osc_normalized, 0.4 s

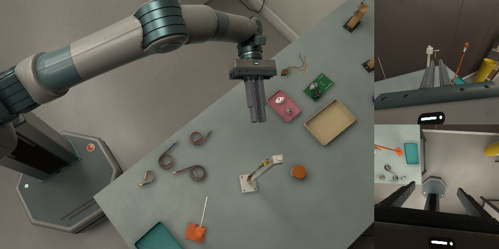R 523 21 621, 0 0 -100, 0 -100 0, 128. L 470 743 441, 87 -47 -17, -42 -87 26, 13. Camera 616 409 1303, -26 17 -95, 55 84 0

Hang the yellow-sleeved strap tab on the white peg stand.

done
